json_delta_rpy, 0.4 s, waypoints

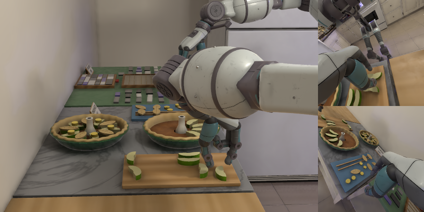R 595 -528 144, 0 0 -100, 87 49 0, 27, tips 21 25 153, 22 91 155, 9 55 93. L 611 122 60, 0 -1 -100, 95 30 -1, 16, tips 21 -32 154, 23 -84 155, 9 -54 92. Camera 825 1078 513, -6 -95 -30, -100 6 0

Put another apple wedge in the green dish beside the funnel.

{"right": {"position": {"x": -0.2, "y": 0.1, "z": 0.0}, "thumb": {"thumb_x": 0.1, "thumb_y": 0.1, "thumb_z": 0.0}, "index": {"index_x": -0.1, "index_y": -0.2, "index_z": 0.0}, "middle": {"middle_x": 0.0, "middle_y": 0.0, "middle_z": 0.1}}, "left": {"position": {"x": -5.7, "y": 5.2, "z": -28.1}, "rotation": {"roll": 0.8, "pitch": 0.0, "yaw": 0.0}, "grip": 0.13, "thumb": {"thumb_x": -0.1, "thumb_y": 0.5, "thumb_z": 0.0}, "index": {"index_x": -0.1, "index_y": 0.2, "index_z": 0.0}, "middle": {"middle_x": 0.0, "middle_y": -0.1, "middle_z": 0.2}}}
